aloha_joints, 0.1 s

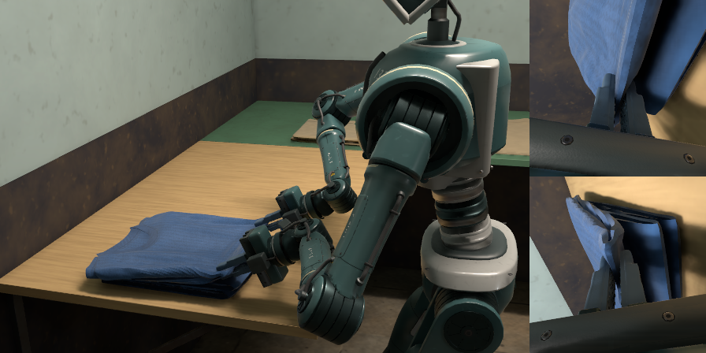R joints 65 31 -124 122 -15 -96 29, 412 -116 869, 90 -2 -44, -44 0 -90, 7. L joints 20 35 -73 118 -34 -76 172, 425 105 862, 90 0 -44, -44 2 -90, 8. Torso joints 443. Base. Camera -21 1254 1489, 28 -90 -33, -96 -28 -3
[0.357, 0.614, -1.280, 2.065, -0.590, -1.320, 3.002, 0.07, 1.130, 0.535, -2.156, 2.121, -0.262, -1.673, 0.499, 0.07, 0.443, 0.000, 0.000, 0.000]

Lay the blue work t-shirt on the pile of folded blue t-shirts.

[0.355, 0.613, -1.281, 2.061, -0.595, -1.319, 3.005, 0.06, 1.127, 0.533, -2.159, 2.118, -0.273, -1.678, 0.502, 0.12, 0.443, 0.000, 0.000, 0.000]
